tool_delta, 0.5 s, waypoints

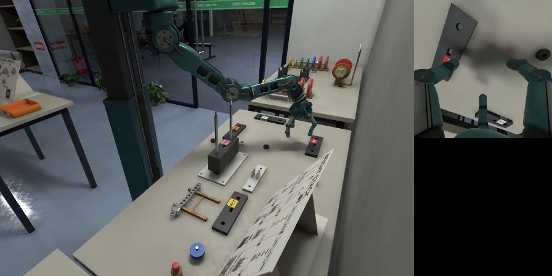R 413 562 976, 0 100 0, -88 0 48, 100, tips 0 -59 152, 50 29 153, -50 29 153. Base. Camera 636, -2 51 86, 100 4 0

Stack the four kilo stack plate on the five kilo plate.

R500501498500500501501t500500500i500500500m500500500 B570499478
